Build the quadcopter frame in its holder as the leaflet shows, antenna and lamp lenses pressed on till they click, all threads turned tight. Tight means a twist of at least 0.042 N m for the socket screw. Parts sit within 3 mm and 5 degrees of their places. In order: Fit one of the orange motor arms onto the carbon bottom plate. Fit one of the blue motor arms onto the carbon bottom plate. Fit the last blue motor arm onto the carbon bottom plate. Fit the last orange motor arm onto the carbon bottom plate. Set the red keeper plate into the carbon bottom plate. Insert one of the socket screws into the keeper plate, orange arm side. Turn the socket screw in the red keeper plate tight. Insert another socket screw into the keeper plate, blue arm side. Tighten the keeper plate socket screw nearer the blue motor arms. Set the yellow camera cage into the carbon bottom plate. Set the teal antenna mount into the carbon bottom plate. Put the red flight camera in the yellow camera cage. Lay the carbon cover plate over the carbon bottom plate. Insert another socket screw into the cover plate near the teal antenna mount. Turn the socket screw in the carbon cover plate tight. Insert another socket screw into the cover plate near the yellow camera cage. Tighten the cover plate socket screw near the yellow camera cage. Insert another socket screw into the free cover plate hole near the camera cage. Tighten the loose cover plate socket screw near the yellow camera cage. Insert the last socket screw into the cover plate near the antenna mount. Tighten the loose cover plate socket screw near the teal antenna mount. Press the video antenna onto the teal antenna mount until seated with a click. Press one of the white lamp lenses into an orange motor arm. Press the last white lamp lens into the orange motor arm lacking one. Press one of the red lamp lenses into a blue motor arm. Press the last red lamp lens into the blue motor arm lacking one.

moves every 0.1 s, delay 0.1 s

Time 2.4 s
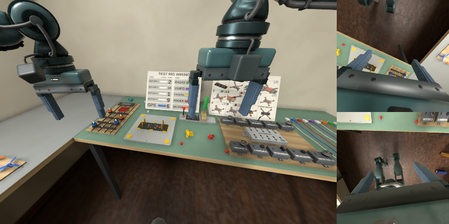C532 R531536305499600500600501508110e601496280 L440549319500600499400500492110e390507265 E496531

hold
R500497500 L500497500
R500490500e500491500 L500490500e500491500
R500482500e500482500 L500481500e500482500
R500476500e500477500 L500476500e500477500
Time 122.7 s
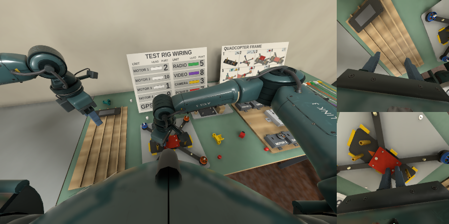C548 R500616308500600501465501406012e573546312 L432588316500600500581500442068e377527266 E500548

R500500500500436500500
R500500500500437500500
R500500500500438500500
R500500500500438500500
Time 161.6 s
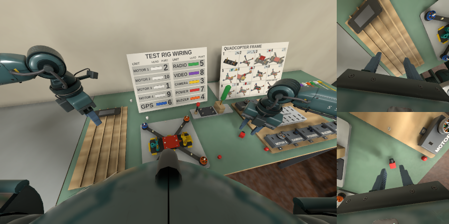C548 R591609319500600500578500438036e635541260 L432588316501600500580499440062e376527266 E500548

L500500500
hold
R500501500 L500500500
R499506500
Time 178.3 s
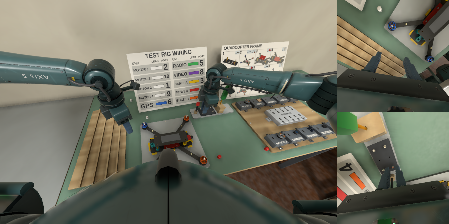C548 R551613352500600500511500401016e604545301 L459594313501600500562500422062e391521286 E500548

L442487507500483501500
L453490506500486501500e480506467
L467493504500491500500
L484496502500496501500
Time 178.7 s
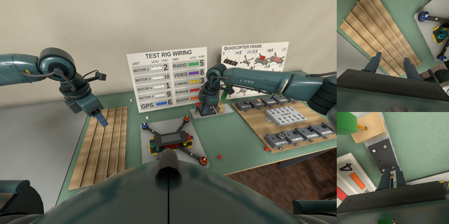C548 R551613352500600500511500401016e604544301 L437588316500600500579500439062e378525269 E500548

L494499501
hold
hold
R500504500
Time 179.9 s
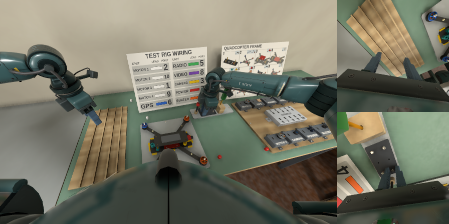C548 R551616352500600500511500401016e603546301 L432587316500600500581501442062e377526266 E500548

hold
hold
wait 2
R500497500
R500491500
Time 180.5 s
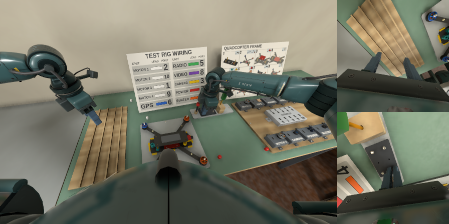C548 R551616352500600500511500401005e603546301 L432587316500600500581501442062e377526266 E500548

R500480500
R500468500
R500454500
R499444499500498500500
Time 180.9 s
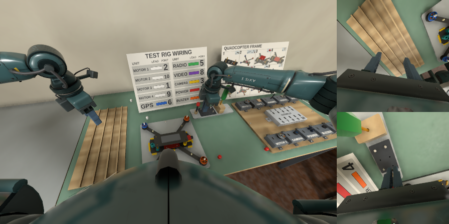C548 R551609352500600500511500401005e604543300 L432587316500600500581501442062e377526266 E500548

R493441496500490500500
R485449490499480500500
R475473483499467500500e492486504
R467497478500456500500e490495506
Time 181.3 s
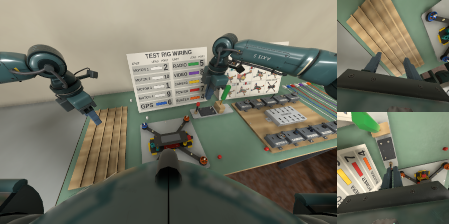C548 R548586350500600500525500403005e604534300 L432587317500600500581501442062e377526266 E500548

R463511475500450500500
R463514475500450500500
R463514475500449500500
R462514474500449500500
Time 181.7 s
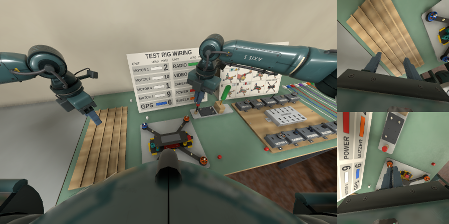C548 R534587340500600500579500439005e599534303 L432588316500600500581501442062e377526266 E500548

R463514474500449500500
R463514474499449500500
R463514475499450500500
R463514475500449500500e472504510
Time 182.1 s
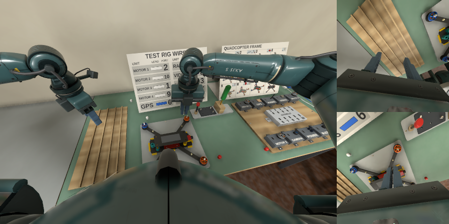C548 R518593330500600500600500509005e590537308 L432588316500600500581501442062e377526266 E500548

R463514475500449500500
R463513475500450500500
R464513475500450500500
R466513476500452501500
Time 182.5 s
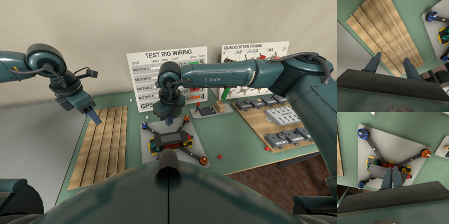C548 R503598319501600500569500573005e577539312 L432587316500600500581501442062e377525266 E500548

R472510481500462501500
R481507487500474500500
R490503494500486500500
R497501498
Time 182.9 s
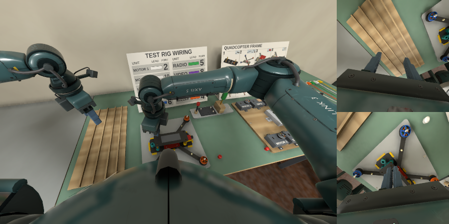C548 R491603311500600500520500598005e566541313 L432587317500600500581501442062e377525266 E500548

hold
hold
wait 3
R500501500
R501504501
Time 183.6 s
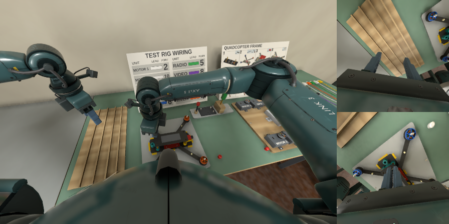C548 R490603310500600500516500599005e565542313 L432587316500600500581501442062e377526266 E500548

R501506501
R501506500
R500506500
R500506500
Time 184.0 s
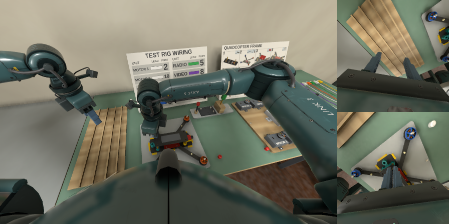C548 R491605311500600500516500599005e565543313 L432587316500600500581501442062e377526266 E500548

R500500500
hold
hold
hold
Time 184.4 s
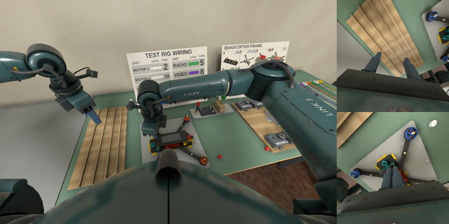C548 R491605311500600500516500599005e565543313 L432587316500600500581501442062e377525266 E500548

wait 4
R500501501
hold
R499501500
hold
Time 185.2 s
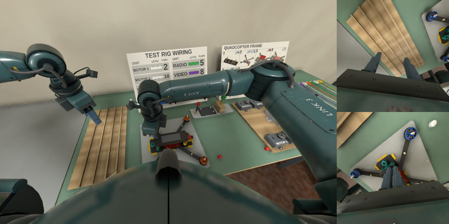C548 R491606311500600500516500599005e565543313 L432587316500600500581501442062e377526266 E500548

hold
R500500499
R501500499
hold
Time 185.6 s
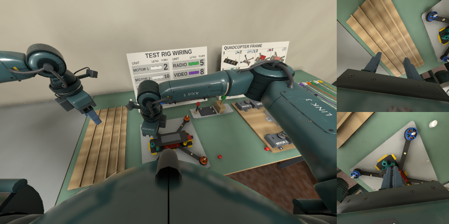C548 R491606310500600500516500599005e565543313 L432587316500600500581501442062e377526266 E500548

R501500501
hold
hold
hold
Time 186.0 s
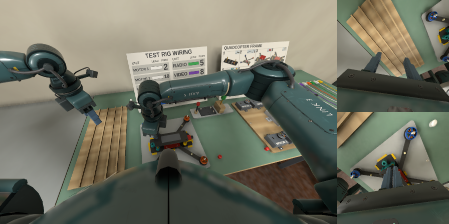C548 R491606311500600500516500599005e565543313 L432587316500600500581501442062e377526266 E500548

hold
R499501500
R499503500
hold
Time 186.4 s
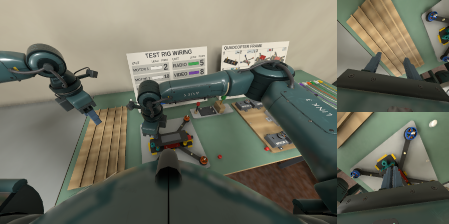C548 R491606311500600500516500599005e565543313 L432587316500600500581501442062e377526266 E500548

hold
R500501500500524500500
R500501500500549500500
R500501500500562500500
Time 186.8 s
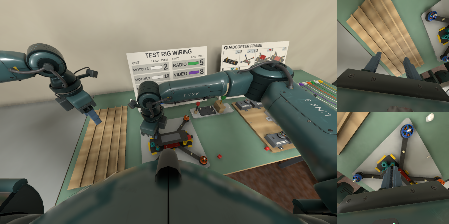C548 R491607311500600500537500593005e565544313 L432587317500600500581501442062e377526266 E500548

R500501500500563500500
R500501499500563500500
R500501499500562500500
R500501499500563500500
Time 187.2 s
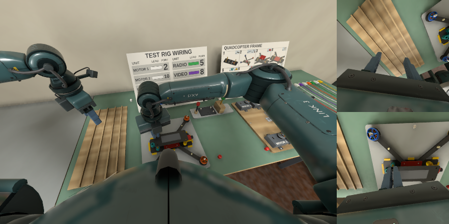C548 R491607311500600501595499530005e565545313 L432587316500600500581501442062e377526266 E500548

R500501500500563500500
R500501500500562501500
R500501500500562501500
R500501500500563500500
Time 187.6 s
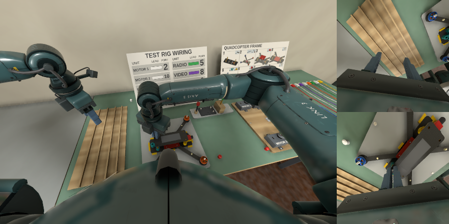C548 R491607311500600500583500445005e565547313 L432587317500600500581501442062e377526266 E500548

R500501500499563500500
R500501500500563501500
R499501500500563501500
R499501500500562500500
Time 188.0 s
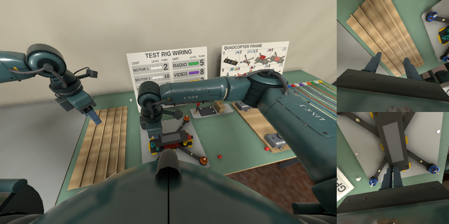C548 R491607311500600500508500400005e566549313 L432587317500600500581501442062e377526266 E500548

R499501500499562500500
R500501500500562500500e501501500
R500501500500563501500
R500501500500562500500
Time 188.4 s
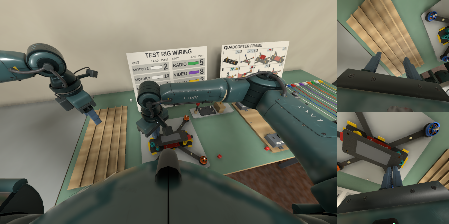C548 R491606311500600500428500430005e566550313 L432587316500600500581501442062e377525266 E500548

R500501500500563500500
R500501501500563500500
R500500501500563500500
R500500501500563500500
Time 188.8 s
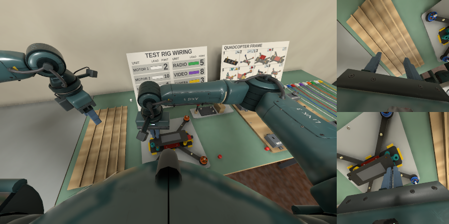C548 R491606311500600500401500512005e566552313 L432587317500600500581501442062e377525266 E500548

R500500500500563501500
R500500500500563501500
R500501500499558500500
R500500500499538500500
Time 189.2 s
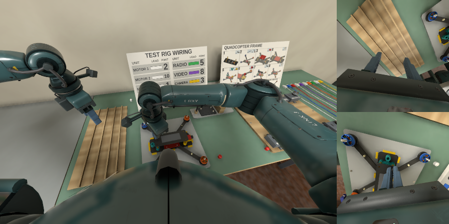C548 R491606311499600501447499585005e566555312 L432587316500600500581501442062e377525266 E500548

R500500500500515500500
R500500500500503500500
hold
R500500500500496500510
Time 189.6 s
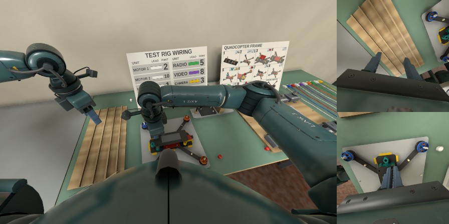C548 R491607311500600500468500595005e566557312 L432587317500600500581501442062e377525266 E500548

R500500500500475500507
R500500500500452500500
R500500500500440500500
R500500501500438499500
